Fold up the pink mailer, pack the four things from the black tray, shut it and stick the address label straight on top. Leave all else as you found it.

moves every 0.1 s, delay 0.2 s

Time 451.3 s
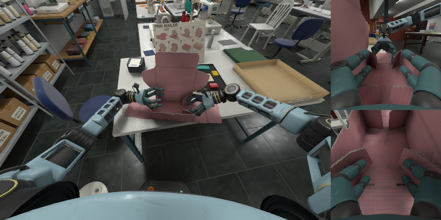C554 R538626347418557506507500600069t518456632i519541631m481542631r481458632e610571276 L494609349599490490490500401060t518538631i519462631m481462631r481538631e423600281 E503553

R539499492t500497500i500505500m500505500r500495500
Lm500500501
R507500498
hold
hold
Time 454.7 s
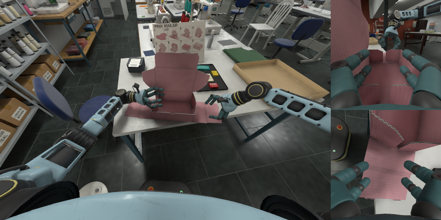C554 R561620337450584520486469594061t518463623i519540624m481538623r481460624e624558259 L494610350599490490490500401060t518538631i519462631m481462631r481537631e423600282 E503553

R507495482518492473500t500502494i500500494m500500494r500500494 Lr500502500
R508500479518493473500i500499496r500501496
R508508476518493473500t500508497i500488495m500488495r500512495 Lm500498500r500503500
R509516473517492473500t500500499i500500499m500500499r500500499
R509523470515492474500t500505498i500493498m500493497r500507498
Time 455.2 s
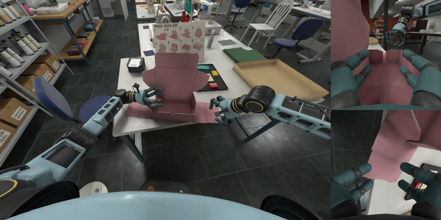C554 R566617330484589542458455579047t518469615i519532616m481531616r481469616e627556252 L494610350599491490490500401060t518538631i519462631m481463631r481537631e423600282 E503553

R509529470514494471500t500497500i500504500m500505500r500495500e498512503 Lm500498500
R508532472514498467500i500503500e491519523 Lm500498500
R507533480517497468500r500496500e488524529 Lm500498500
R506533489521491474500e490525519 Lm500498500
R506534497522486478500 Lr500502500
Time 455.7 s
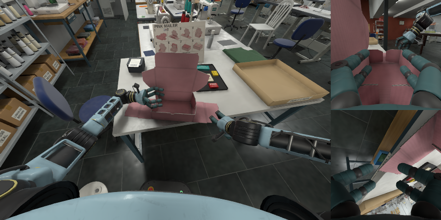C554 R571627318514578561433461564040t519471614i519528614m481528614r481472614e627560251 L494610350599491490490500401060t518538631i519462631m481463631r481538631e423600282 E503553

R505536502520486477500 Lm500498500
R505537507519489475500
R504537510518491473500e476540522
R503531515515493478500
R502519520509495486500
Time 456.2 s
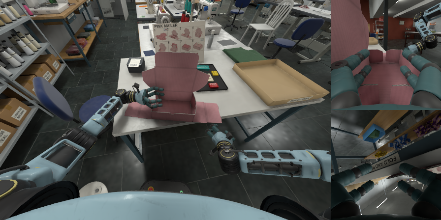C554 R574640318526548584414473543044t519470614i519530614m481530614r481470614e622571259 L494609350599491490490500401060t518538631i519462631m481462631r481538631e423600282 E503553

R502508524
R502501523
R503489519500496501500
R505470513500489506500
R503455510499482507500
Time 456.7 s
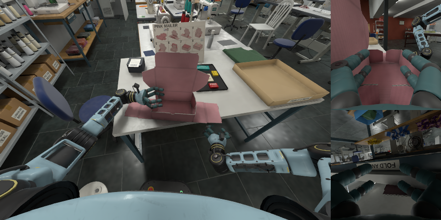C554 R575648326528531591407486534044t519470614i519530614m481530614r481470614e615580264 L494610350599491490490500401060t518538631i519462631m481462631r481539631e423600282 E503553

R498449509499476505500 Lr500501500
R490449509498475501500
R483452509497476497500m500501501
R475454509497478495500 Lm500501501r500500501
R469457509497480494500
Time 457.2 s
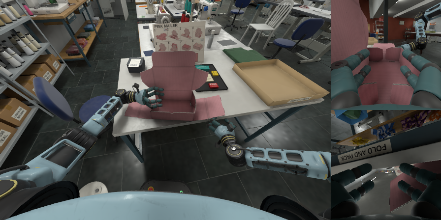C554 R575634330507533594403480514044t519470614i519530614m481530614r481470614e626566252 L494609350599491490490500401060t518538631i519462631m481461631r481539631e423600282 E503553

R463462508497481494500 Lm500503501
R458467508497481494500 Lm500502500r500499500
R463476506498484495500
R476485503m500501500
Lr500500499
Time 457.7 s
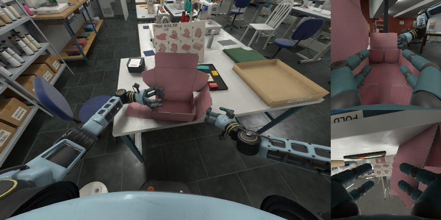C554 R561615334480539590402489483044t519470614i519530614m481530614r481470614e628560246 L494610350599491490490500401060t518538631i519462631m481462632r481538632e423600282 E503553

R496498500
Lr500501499
Lm500499499
Lr500502500
Rm500501500 Lm500498499r500503500
hold
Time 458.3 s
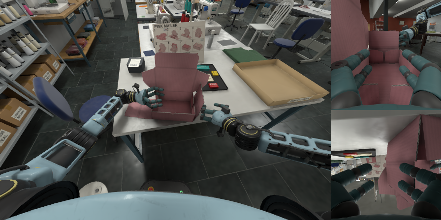C554 R555612334473540588404491475044t519470614i519530614m481530614r481470614e628559247 L494610350599491490490500401060t518538631i519462631m481463631r481536631e423600282 E503553

R499500501
Lm500497500r500503500
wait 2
R523516496501511504500
R547531493502520506500
R561538495498515501500
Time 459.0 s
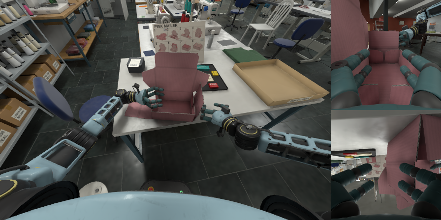C554 R555612335473540588404491475044t519470614i519530614m481530614r481470614e628559248 L494610350599491490490500401060t518538631i519462631m481462631r481538631e423600282 E503553

R561534502492501492500
R554525514487488482500
R543514525486482477500
R527502533491486482500
R510493534496493492500m500501500
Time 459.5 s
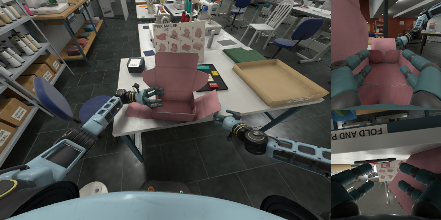C554 R575624334485544589401492487044t519470614i519530614m481530614r481470614e629559239 L494610350599491490490500401060t518538631i519462631m481462631r481538631e423600282 E503553

R493488525499501506500m500499500 Lm500498501
R480486514500507518500m500499500
R472485505501510525500m500499500
R468485501501511528500m500501500 Lm500499500
R466486500498507530500m500501500 Lm500501500r500501500
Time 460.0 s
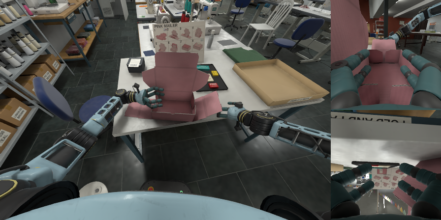C554 R581623346479553582403500475044t519470614i519530614m481530614r481470614e629558244 L494610350599491490490500401060t518538631i519462631m481461631r481539631e423600282 E503553

R464489500495502530500
R462490500492498528500 Lm500501499r500500499
R461489500490497525500e497496515
R458486500486496519500e495488523
R456484500482495512500e492475531 Lr500501500e503501501
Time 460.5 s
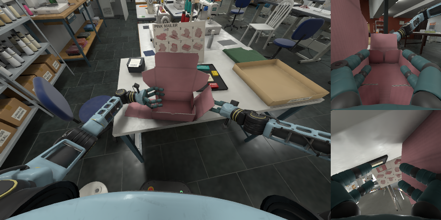C554 R568618347468546583408463485044t519470614i519530614m481530614r481470614e628560247 L494610350599491490490500401060t518538631i519462631m481461632r481539631e423600282 E503553

R454485498477493509500e487463538 Le503501501
R457487497475492507500e482454541
R471491498481494505500i500501500
hold
hold
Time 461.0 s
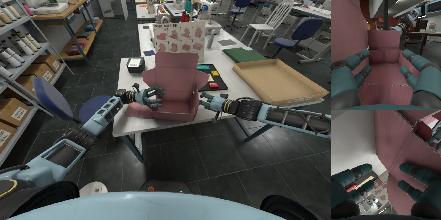C554 R548613346449557565422438494044t519470614i519530614m481530614r481470614e624550259 L494610350599491490490500401060t518538631i519462631m481463631r481538631e423600282 E503553

Ri500505501 Lm500498500
Ri500506502
Ri500507502 Lr500502501
R492501499496500502500e496497506
R482501497488499505500i500508502e491494514
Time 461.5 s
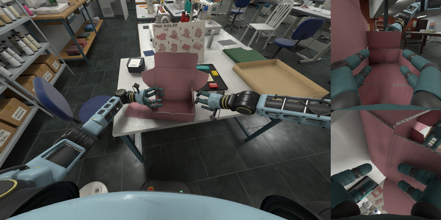C554 R545611345446561558423436497041t519470614i519527613m481530614r481470614e621544263 L494610350599491490490500401060t518538631i519462631m481462631r481538631e422600282 E503553

R476505497482497506500i500509503e488499520
R476511497478494503500e487507523
R480516497478490498500i500509503 Lr500499499
R485517498480487493500
R489517498483485489500
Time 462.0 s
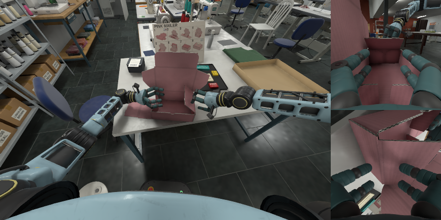C554 R540612344442566548427432505043t519470614i519529613m481530614r481470614e618543269 L494609350599491490490500401060t518538631i519462631m481462631r481539632e422600282 E503553

R492517499485485485500
R494515500488488486500i500504500
Lr500501500
Ri500503499
Ri500503499
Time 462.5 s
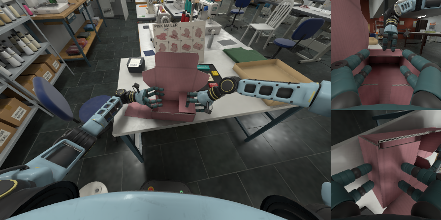C554 R535620343448584515416446506047t519470614i519533616m481530614r481470614e609546280 L494609349599491490490500401060t518538631i519462631m481462631r481537631e423600282 E503553

R500501500500500499500i500502499
hold
Ri500502499
Lm500499501
Rm500498498r500501498 Lr500502500
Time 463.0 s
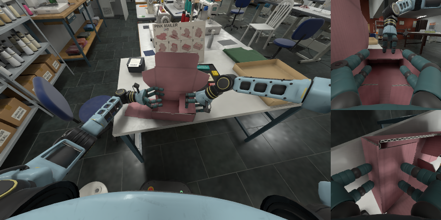C554 R535621343451586512414450506046t519470614i519532615m481530614r481470614e608546282 L494609349599491490490500401060t518538631i519462631m481462631r481538631e423600282 E503553

R499504500499499498500i500501500m500496496r500504496
R498509500496498494500
R497513500494497491500
R497515500493497490500i500501500m500497498r500503498 Lm500500499
R497515500493497489500t500504498i500494498m500495498r500505498
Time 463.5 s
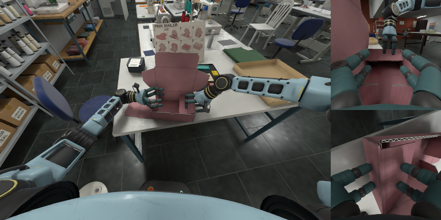C554 R535623343454588509412453506045t519470614i519531615m481527611r481473611e606545283 L494609350599491490490500401060t518538631i519462631m481461632r481538631e423600282 E503553

R498515500494498489500e477497516
R499514500494498489500
R499512499495498489500t500501500
R500511499496499489500i500498500
R500509499497499490500t500501500m500498500r500503500
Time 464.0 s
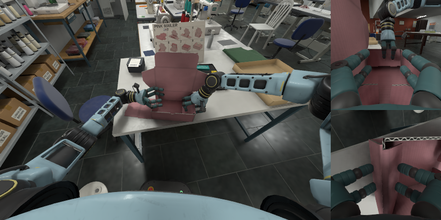C554 R535628343467595500406467506037t519474612i519526613m481523608r481476608e598544289 L494609350599491490490500401060t518538631i519462631m481462631r481538631e423600282 E503553

R501509499498500490500t500502500i500497499m500497500r500504500
R502508499498500490500i500497499m500496500r500505500
R503508500499500490500t500502499i500496498m500496499r500505499e487501507
R503507500499500490500t500504496i500494495m500495497r500506497e489504506
R503507499499500490500t500505496i500494495m500495497r500506497e489504506
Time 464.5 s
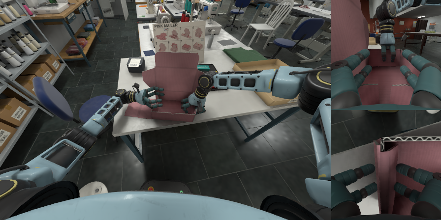C554 R536631342482598496402482507032t519475612i519523613m481521608r481479608e592543292 L495609350599491490490500401060t518538631i519462631m481462631r481538631e423600282 E503553

R503506499499500490500t500505495i500494494m500493497r500508497
R504505499499500491500t500507496i500492494m500490497r500511497
Rm500489497r500511496 Lm500498500
Rr500512495
Rt500504498i500493496
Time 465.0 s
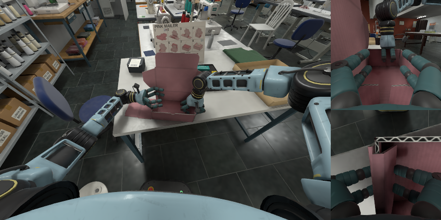C554 R538633342495600496400495507020t519482607i519518607m481517605r481482607e588544294 L495610350599490490490500401060t518538631i519462631m481462631r481538631e423600282 E503553

R501500500500500500500i500492495m500489496r500512493 L501500500500500500500r500502501
Rt500504497m500488496r500513493
Ri500491494m500488495r500514492
Rt500505496m500488494r500514491
Ri500491494m500487493r500515490 Lr500499500
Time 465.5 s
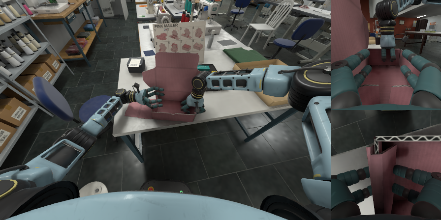C554 R538632342496600496400496507019t519482607i519517607m481516606r481483607e587543294 L495609349599491490490499401060t518538631i519462631m481462631r481540632e423600282 E503553

Rt500506496 Lr500499499
R500501499r500515489 Lr500498499
R501503499498500498500i500494496m500490495r500515489
R503506498498500496500i500496497e495507503
R502506498i500496499e497511503
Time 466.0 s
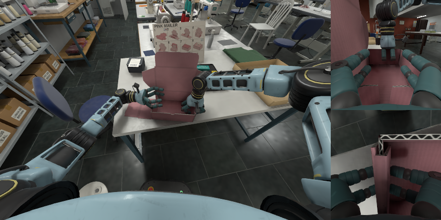C554 R538633342496600496400496507011t519485606i519512605m481511604r481486606e587543294 L494609349599491490490499401060t518538631i519462631m481461631r481539631e422600281 E503553

R501506499t500504496r500513490e499511502 Lr500499500
Lm500501500
R501505499499499500500m500493498 Lr500498500
Rt500503495i500494494m500491495r500511493
Rt500504495
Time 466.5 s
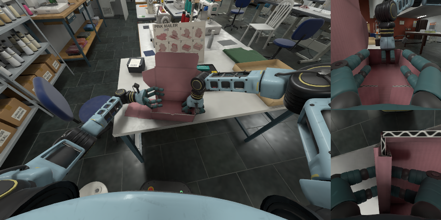C554 R539634342499600495400500507006t519487606i519510604m481509602r481489603e587546295 L494610349599491490490499401060t518538631i519462631m481461631r481539631e423600282 E503553

Ri500493493m500490494r500512493 Lm500502500
hold
Rm500490493r500513492
Rt500504495i500493494
R501504499499500499500t500503496i500495496m500492495r500511494 L493497500t500508500i500492500m500492500r500509500
R502504499499500497500t500501497i500497498m500494497r500509496 L479490501m500490500r500511500
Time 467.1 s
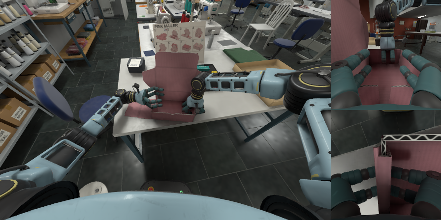C554 R539634342500600495400500507005t519488606i519509603m481508602r481489603e587546295 L495610349599491490490500401060t518538631i519462631m481462631r481537631e423600282 E503553

R502505499499499495500t500500498i500499499m500495498r500507497 L463487503500500500500m500489500r500512500
R502505499499499495500t500499498i500500499m500496499r500506498 L451490504500500502500m500495500r500506500
R502507499499499496500i500501500 L451500503501500508500m500499500r500501500
R502510499499500497500i500500499m500497500 L460511503502499516500m500502500r500498500
R502513499t500502497i500498499m500495499r500508497 L471519502502499523500
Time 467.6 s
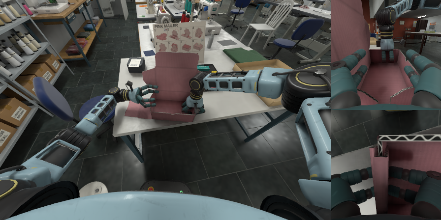C554 R540634342504600495400504507007t519487606i519510603m481509602r481489604e585546295 L484607350599491490490499400075t518546631i519454631m481452631r481548631e418598281 E503553

R502516499t500504496i500496498m500494499r500509496 L479523502503499528500
R502516499i500496498m500493498r500509496 L484525502503499529500
L486525502503498530500e480483500
R502512499i500498499 L487526502502498530500
R502510499t500502497m500495499r500508497 L487526502502498530500
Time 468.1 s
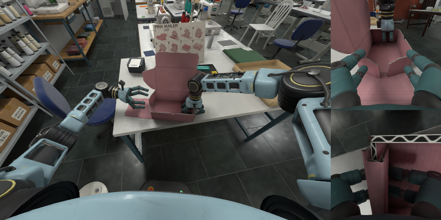C554 R540636343506600496401507507006t519487606i519509602m481509601r481489602e584547296 L471614351597522492492500400076t518546631i519454631m481454631r481546631e409593281 E503553

R502509499t500501497i500499500r500508498 L500521501502499524500
L524513499502499515500
Rm500496500 L546505497501500507500
L558501496
L558500496
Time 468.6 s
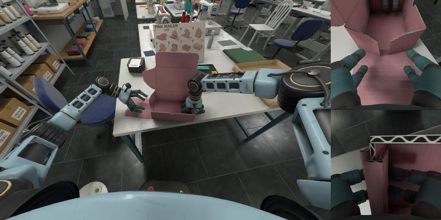C554 R540636343507600496401507507006t519487606i519509602m481508601r481489602e584547296 L469625352583556495494500400076t518546631i519454631m481454631r481546631e405588281 E503553

L554499496
Rm500495499 L543500497
L529500498
L516500499
hold
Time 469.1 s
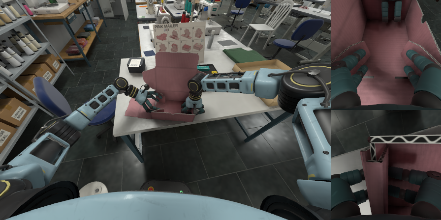C554 R540636343506600496401507507007t519487606i519509602m481508601r481489602e584546296 L490625350581558495494500400075t518546631i519454631m481454631r481546631e413591285 E503553

L495500501e495496500
L479501502t501501500
L462501503
L450500504
L445500503i500499500
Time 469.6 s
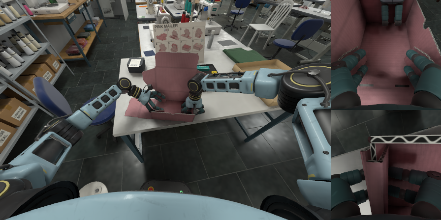C554 R540636343506600496400507507007t519487606i519509602m481508601r481489602e584546296 L494625350581558495494500400075t518546631i519454631m481454631r481546631e413590285 E503553

L443500501
R502508499 L448499500t499500500
R502505499 L459498501
R502504499 L474497501
R502504499r500508497
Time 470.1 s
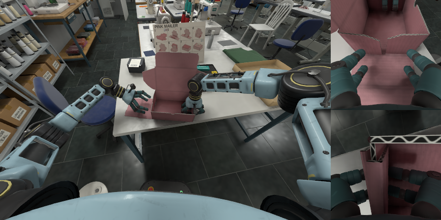C554 R540636343507600496401507507007t519487606i519509602m481508601r481489602e584547296 L470625351582558496494500400077t519546631i519454631m481454631r481546631e404588280 E503553

hold
hold
hold
hold
hold
Rm500495499 L500500500
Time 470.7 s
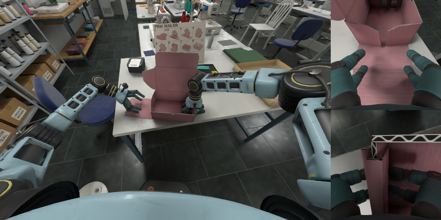C554 R540635342507600495401507507007t519487606i519510602m481509602r481489603e584546296 L464624350581558495494500400077t518546631i519454631m481454631r481546631e402587279 E503553

L500501500
hold
Rr500508497
L501500500
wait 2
R502504499t500505494i500494495m500491494r500512492
R502503499t500506493i500493494m500490493r500513491
Rm500489493
Rt500505494i500493495r500513491
hold
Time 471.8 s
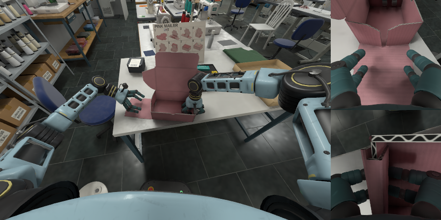C554 R540635342507600495401507507005t519488606i519509602m481508602r481489603e584546296 L463624350581558495494500400077t518546631i519454631m481454631r481546631e402587279 E503553

hold
B499497503
B495487513
Rm500490494 B490473526
B486460539
B483451547
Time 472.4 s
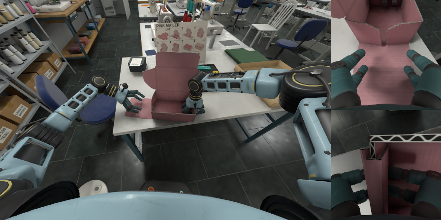C554 R541635342507600495401507507004t519488606i519509602m481508602r481489603e586546295 L464624350582558495494500400077t518546631i519454631m481454631r481546631e403587278 E503553

B482446551
B482445551
B483450548
B485458540
B489470529
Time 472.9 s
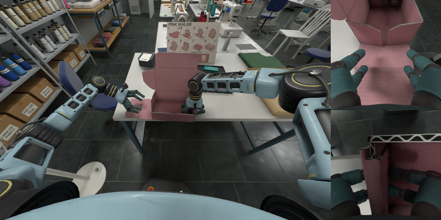C554 R540635342507600495400507507004t519488606i519508602m481508602r481489603e583546295 L463624350581558495494500400077t518546631i519454631m481454631r481546631e400587282 E503553

B494484515
R498503499
hold
hold
hold
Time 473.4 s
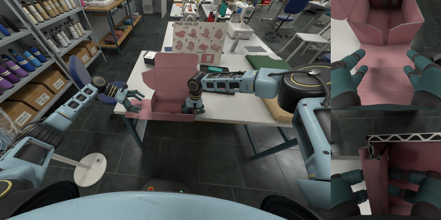C554 R540635342507600495400507507004t519488606i519508602m481508602r481489603e583546296 L463624351581558495494500400077t518546631i519454631m481454631r481546631e401587279 E503553

hold
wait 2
R500500499500500500500
Lt500503501i500497501m500496501r500503501
Rr500514491 Lt500510501i500490501m500490501r500510501
Rm500489493 Lt500516500i500484500m500484500r500516500
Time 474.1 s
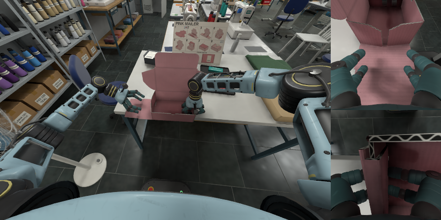C554 R540635342507600495401507507004t519488606i519508602m481508602r481489603e584546295 L463624350581558495494500400077t518546631i519454631m481454631r481546631e402587278 E503553

Rr500514490 Lt500516499i500483499m500484499r500517499
Lm500488499r500512499
hold
Rm500489492
hold
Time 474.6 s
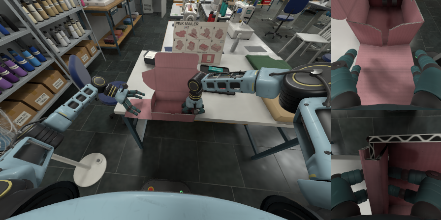C554 R540635342507600495401507507004t519488606i519508602m481508602r481489604e584546295 L463624350581558495494500400112t518565631i519436631m481437631r481564631e402587278 E503553

R501502499t500503496i500496496m500492495r500510493 L500498498502501502500t500492500i500508500m500508500r500492500
R501508499499499500500t500501499i500499499m500498499r500503498 L499495494508503508500t500487500i500513500m500512500r500488500
R502513499t500499500i500501500m500501500r500499500 L497492490515505516500t500488500i500512500m500512500r500488500
R502514499t500497500i500503500m500503500r500497500 L496490487519507521500t500488500i500512500m500511500r500489500
R502511499498499501500t500494500i500506501m500506502r500495501 L495489486521508523500t500488498i500512500m500511500r500489500
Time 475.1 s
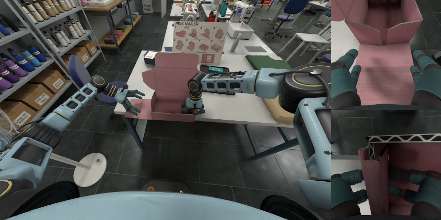C554 R540635342507600495401507507005t519488606i519509602m481509602r481489603e584546295 L463623349578562497492504400098t518557631i519442631m481442631r481558631e401586278 E503553

R502502499t500483507i500520510m500520510r500482510 L495489486522508523500t500488493i500512495m500511496r500489496
R502495499t500477516i500525520m500527520r500471521 L496489486522508523500t500486487i500512490m500511492r500489492
R502493499499500500500t500479517i500525520m500525520r500478518 L496489485522508523500t500488486i500516483m500514485r500486485
R500493500500500499500r500484512 L495489484521508523500t500495492i500505491m500506491r500491489
R499497499i500513508m500516510r500495504 L494491483521508523500t501495494i500505493m500506492
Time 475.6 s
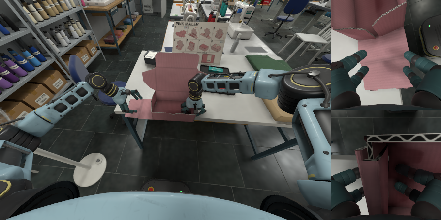C554 R540636342507600495400507506035t519472614i519523611m481523611r481475612e585547296 L461620345557582510478527406066t518540625i519458628m481456629r481544629e392580272 E503553

R498499500500500498500i500512505m500517507r500498502 L493493483521508523500i500504495m500506494r500495494
R498500500500500498500i500511504m500517506 L493497483521508524500t500497499i500504499m500504500r500497500
R498500500501500498500i500509502m500518504 L492500481522508524500t499493497i500512496m500511497r500490497
R498500500501499498500i500507501m500517503 L491506478522508524500t499500500i500501499m500502498r500498498
R498500500501499497500i500504500m500516501 L489513475522508523500t500501500
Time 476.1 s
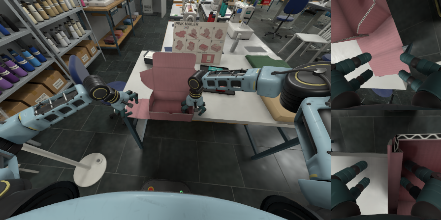C554 R540632343507600496400508506066t519460625i519542626m481536625r481460624e584545295 L457617338526590535453544423045t519530615i519469616m481468617r481532617e386574268 E503553

R497500500i500498499 L487521472522508523500
R498499500500500497500i500495498 L486527470521508523500
R498498501 L487530472522508524500
R498497501501500498500m500504499 L488532476522508524500
R498497501m500500499 L491533485522508523500
